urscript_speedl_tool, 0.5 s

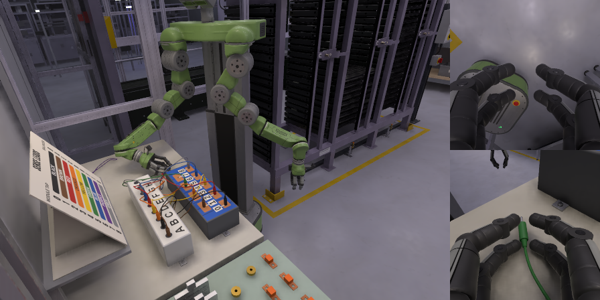R -340 739 1154, 90 42 -15, -16 0 -99, 9, tips 19 -13 146, 18 13 147, -18 13 146, -18 -13 147. L 346 917 1196, 1 100 0, -5 0 -100, 24, tips 18 20 146, 18 -20 147, -18 -20 147, -18 20 147. Base. Camera 1586, -3 49 87, 100 6 0

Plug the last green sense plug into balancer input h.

speedl(in_tool([0.000, -0.001, 0.000, 0.00, 0.00, 0.00]), a=5) # right
rq_move(255) # right
set_thumb([0.000, 0.011, 0.000]) # right
set_index([0.000, -0.011, 0.000]) # right
set_middle([0.000, -0.009, 0.000]) # right
set_ring([0.000, 0.009, 0.000]) # right
speedl(in_tool([0.000, 0.000, 0.000, 0.00, 0.00, 0.00]), a=5) # left
rq_move(208) # left
set_thumb([0.000, 0.000, 0.000]) # left
set_index([0.000, 0.000, 0.000]) # left
set_middle([0.000, 0.000, 0.000]) # left
set_ring([0.000, 0.000, 0.000]) # left
set_base([0.000, 0.000, 0.000])
